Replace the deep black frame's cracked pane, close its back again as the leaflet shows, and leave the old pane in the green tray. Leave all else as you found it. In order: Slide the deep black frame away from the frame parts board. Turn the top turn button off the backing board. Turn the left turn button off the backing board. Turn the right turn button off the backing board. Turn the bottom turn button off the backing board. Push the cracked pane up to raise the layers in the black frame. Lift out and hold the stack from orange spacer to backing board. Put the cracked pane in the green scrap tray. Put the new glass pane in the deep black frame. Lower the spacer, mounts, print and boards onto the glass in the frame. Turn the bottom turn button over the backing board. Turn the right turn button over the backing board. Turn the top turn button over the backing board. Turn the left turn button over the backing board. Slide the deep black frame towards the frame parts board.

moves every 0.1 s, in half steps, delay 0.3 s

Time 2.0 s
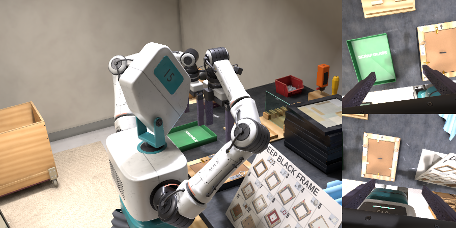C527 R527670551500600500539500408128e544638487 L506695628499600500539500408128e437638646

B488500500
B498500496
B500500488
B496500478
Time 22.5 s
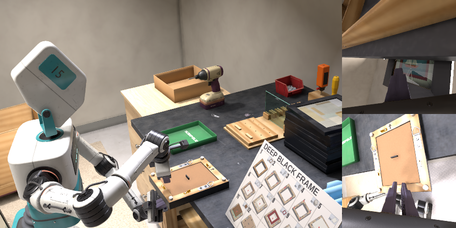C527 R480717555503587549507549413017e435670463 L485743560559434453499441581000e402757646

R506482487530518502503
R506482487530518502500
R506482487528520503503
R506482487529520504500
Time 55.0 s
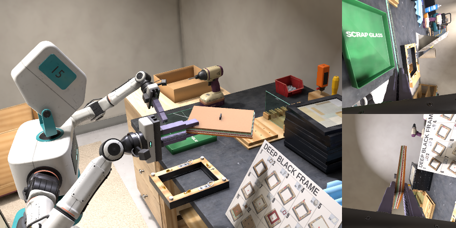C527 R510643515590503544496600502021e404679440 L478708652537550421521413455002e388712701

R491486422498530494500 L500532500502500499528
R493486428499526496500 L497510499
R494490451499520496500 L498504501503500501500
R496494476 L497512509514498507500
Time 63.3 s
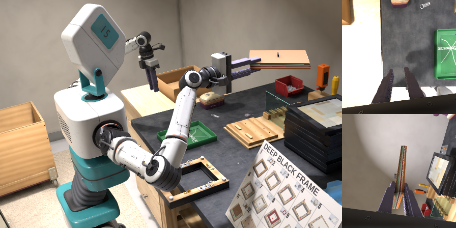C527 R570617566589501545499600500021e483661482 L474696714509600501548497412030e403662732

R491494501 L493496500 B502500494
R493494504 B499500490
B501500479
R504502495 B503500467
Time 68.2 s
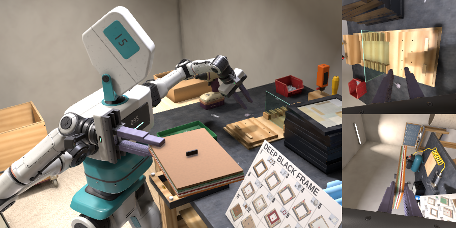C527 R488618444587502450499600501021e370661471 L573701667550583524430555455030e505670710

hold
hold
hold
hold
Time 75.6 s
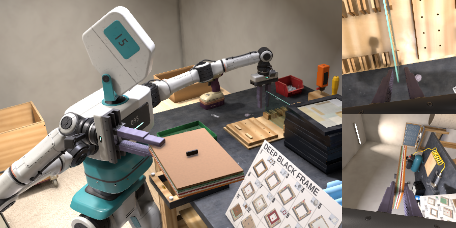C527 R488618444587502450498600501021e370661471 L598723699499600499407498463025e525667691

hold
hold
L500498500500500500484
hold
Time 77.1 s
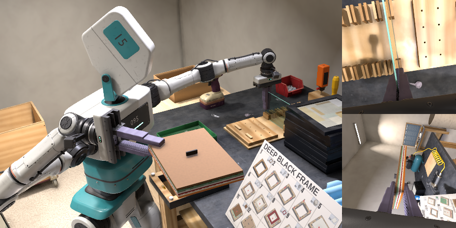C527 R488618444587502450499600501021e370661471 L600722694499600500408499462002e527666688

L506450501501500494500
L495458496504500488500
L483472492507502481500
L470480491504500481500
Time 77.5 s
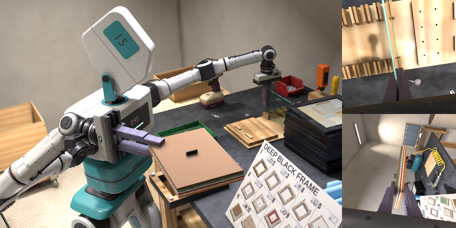C527 R488617445587502450499600501021e370661471 L600718695499600500407499462002e528664687

L467478486502500482500
L457470478506500479500
L443462468506498477500
L433460453500496486500
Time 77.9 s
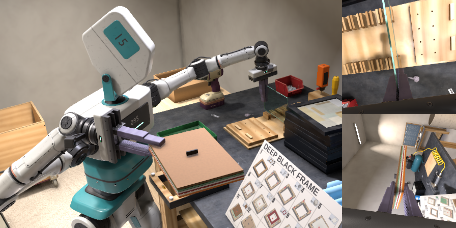C527 R488617445587502450499600501021e370661471 L597711693510599505408512463002e519666699

L431462440493492497500
L431462428488490508500
L433464425486490514500
L448472441487492513500
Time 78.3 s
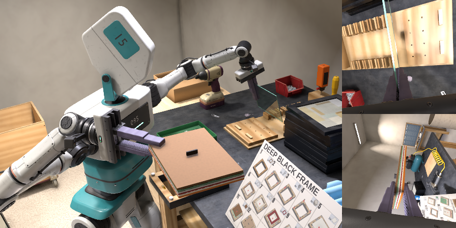C527 R488617445587502450499600501021e370661471 L583703684526596509412527462002e505669709

L467482462491494508500
L477486472493496507500
L478486474494498506500
L478486474493496504500e504492495
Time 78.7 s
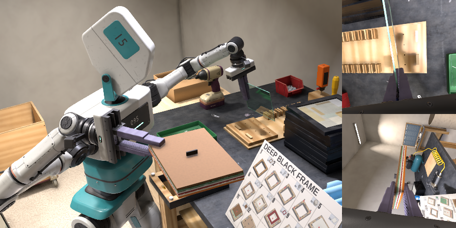C527 R488618444587502450499600501021e370661471 L572697671519598504413518455002e507668708

L478486474493496504500e502492496
L469484465492496506500
L459478453491494508500
Re501502502 L453472445489492509500e498464497
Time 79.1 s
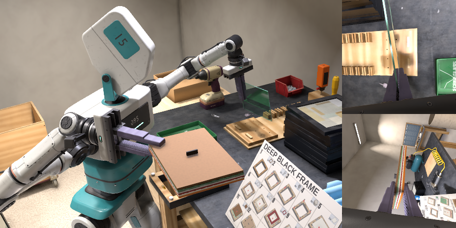C527 R488617444587502450499600501021e370661471 L567694666514599500414513451002e509667707

L440464432487490513500e502458492
L425456416482488517500e503460491
L426456415483488514500e505466489
L430460417482488517500e507466486
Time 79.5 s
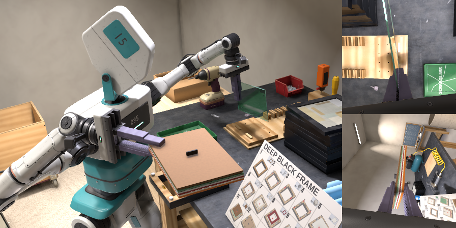C527 R488618445587502450499600501021e370661471 L560691657509599496415506448002e510663706

L430460417482488517500
L429460415482490517500
L429458415481490515500
L432458416481488515500
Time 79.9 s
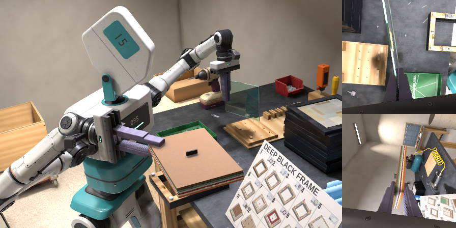C527 R488617445587502450499600501021e370661471 L544682639499599485421490440002e511654703

L432458416481488515500e502464482
L429458415482490517500e506466477
R498498501 L429456415483490514500e511472473
L431458414483490514500e516478470
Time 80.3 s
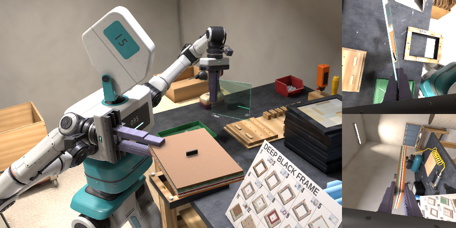C527 R488618445587502450499600501021e370661471 L529673620489596473428474435002e513647699

L432456416481490515500e514478471
L432456416481490515500e508474473
L451468441486492512500
L479486476
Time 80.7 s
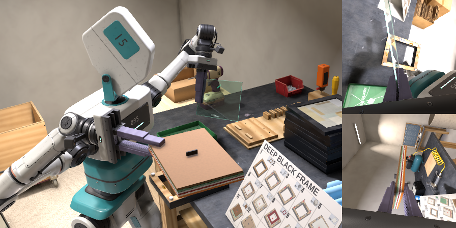C527 R488618445587502450499600501021e370661471 L513664602482591462438459433002e515639693

hold
hold
hold
hold
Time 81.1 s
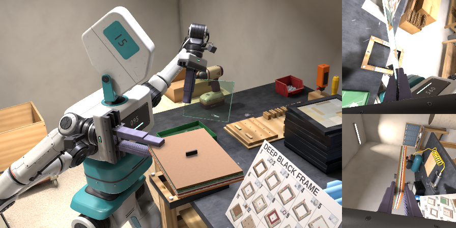C527 R488618444587502450499600501021e370661471 L503658590477586454445449433002e516635688

hold
L500498500
hold
hold
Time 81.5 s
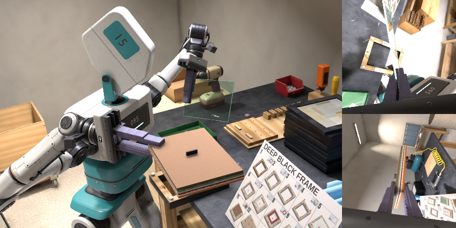C527 R488617445587502450499600501021e370661471 L503658590477585453445449434002e516635688

hold
L500498500499500498500
hold
hold
hold
L501500502
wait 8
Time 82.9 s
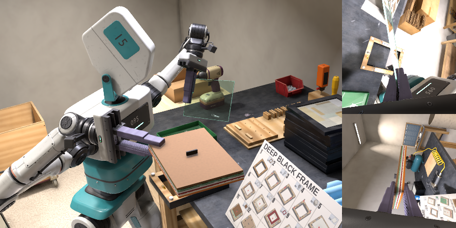C527 R488618445587502450499600501021e370661471 L503658590477585453445449434002e516635688

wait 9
B500500505
B499500516
B498500530
R502496503 L499498503497500499500 B497500543
B497500554
B496500562
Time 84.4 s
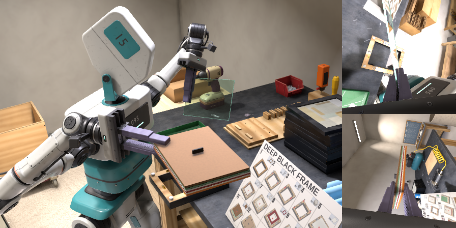C527 R493618447588502453499600501021e372661470 L503658592479585452447449432002e514635690

R501498502 B496500568
B495499572
L499500503 B495499573
B495500572
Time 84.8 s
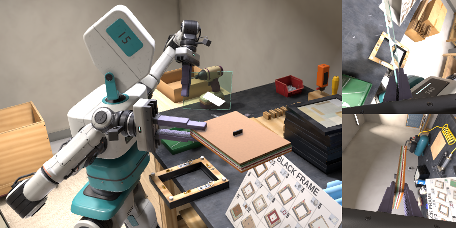C527 R517618462595502469498600501021e392660464 L502658607487585448460448425002e497636705

B496500568
B497500561
B497500552
L501498497 B497500542
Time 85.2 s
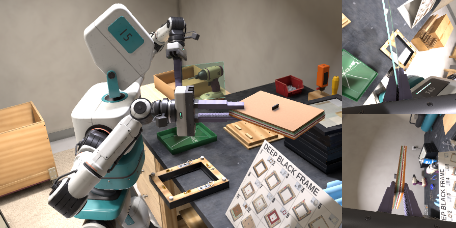C527 R543617488600502491498600501021e421660462 L496658626499585447477448418002e470636720

R496498498 B498500530
B499500517
B498500508
R498498497 B494500514
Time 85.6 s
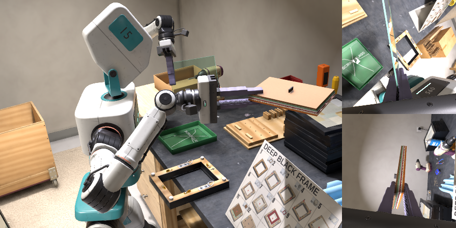C527 R557617508600502506498600500021e442660464 L490658637507585447490448415002e448636727

B487499530
R497496502 B479499546
R496496505 B473499558
R498496504 B470499565
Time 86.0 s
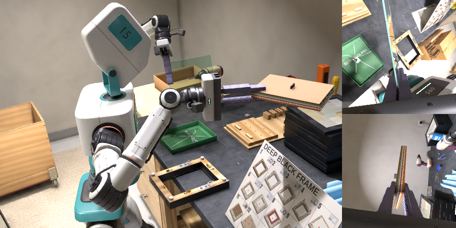C527 R560618516599502512498600500021e449661466 L485658641510585448495448415002e436636728

L498498501 B470498566
B472498563
B476498555
B481499543
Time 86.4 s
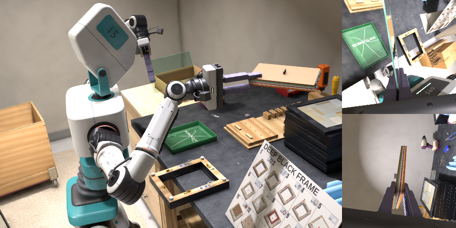C527 R561617540596502528498600500021e458660471 L466658651519585450509448415002e408636728

B488500528
R501500497 L502500499 B494500511
R501500494 L504500499 B492500492
R501498494 B480500474
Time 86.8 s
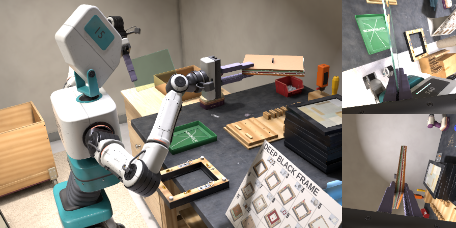C527 R558617561590502543498600500021e469660478 L447658656526585454522448418002e376636723

B465501458
R488492493 L491496494 B453502445
R491494494 B447503438
R496498498 B446503436
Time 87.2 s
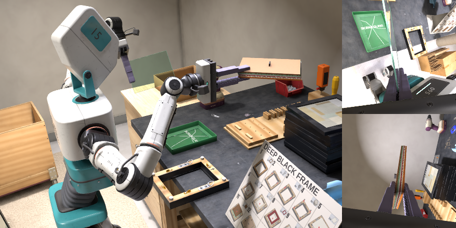C527 R552618552592502539498600499021e462661475 L446658651523585452519448417002e373636721

B449503440
B456503449
B468502462
B482501478
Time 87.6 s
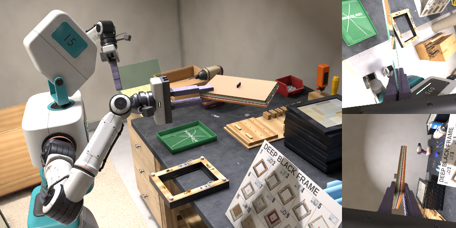C527 R518618514598502521498600500021e419661456 L433658632515585449503448414002e376635715

R509502506
L505500504
L502500503
hold
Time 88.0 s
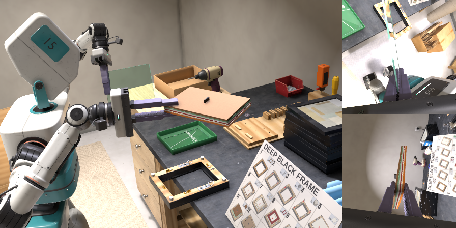C527 R497617497599502511498600500021e388661449 L424658624510585448494448415002e377635711

hold
hold
hold
R500500500500500500500
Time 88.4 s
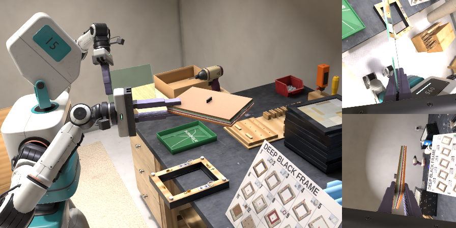C527 R499618499599502511498600500021e389661449 L425658624510585448495448415002e377636711

hold
R498504501e500508500 L500506500e500506500
R498518501e500522500 L500520500e500520500
R500534500e497538499 L500534500e500536500
R500546500e497548499 L500546500e498546501
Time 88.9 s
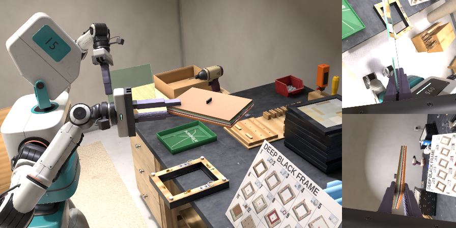C527 R499618498599503511497600500021e388661449 L425658624510585448495448415002e377636711

R500552500e496554498 L498554501e498550504
R500544500e497548499 L498546501e499544503
R500538500e499540498 L500538500e500538500
R497534499e499538498 L500534500e500536500
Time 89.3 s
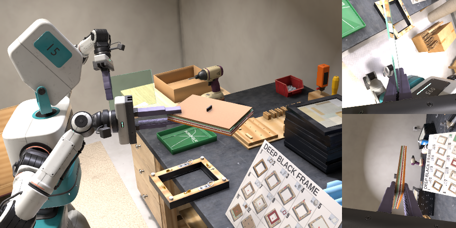C527 R499625498599503511497600500021e388668449 L425666624510585448495448415002e377643712

R497532499e500538500 L500532500e499534498
R500530500e500536500 L500532500e499536498
R500522500e503532501 L500526500e502534496
Le501518497
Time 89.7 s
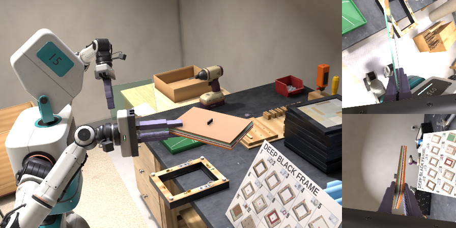C527 R499635498599503511497600500021e388677449 L425675624510585448495448415002e377652712

R498500501
hold
hold
hold
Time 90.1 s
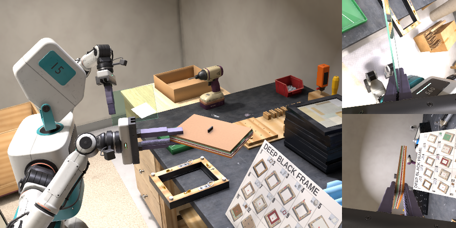C527 R499640498599503511497600500021e389683449 L425680624510585448495448415002e377658711

hold
hold
hold
hold
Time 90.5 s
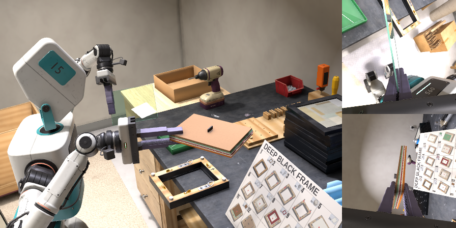C527 R499640499599503511497600500021e388683449 L425680624510585448495448415002e377658711

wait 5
R494500513502492496500 L524512465487492502500
R488502529504482495500 L548524427472486504500
R485504546504474495500 L556528415467484505500
R479504559504468492500 L556526415466482503500e527506494
R474504565506464491500 L556524415465482502500e529504490
R473506564507464493500 L557524416466482503500e538508489
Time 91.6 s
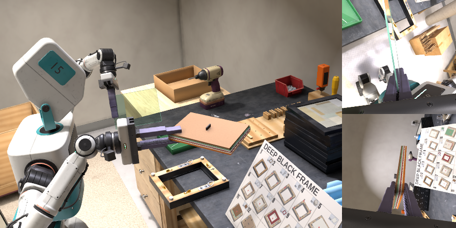C527 R498641502598501518498600501021e387685449 L430683616511580440500440420002e380659711

R476508562507464493500 L558526418466482503500e545508484
R478512560506466494500 L558526418464482504500e549506479
R478518558503468498500 L558524418464482504500
R481526554503468501500 L558524418466482503500
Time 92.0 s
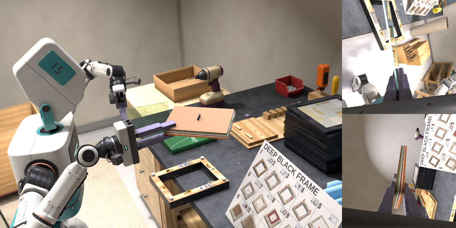C527 R493642516590496544502600506021e385689448 L443689598517563424512423438002e388660709

R486538548501468504500 L558524418466480503500
R491546540498472508500 L558524421467480505500
R492542532496480508500 L558524421467482505500
R494530521496486505500 L555522427469484504500
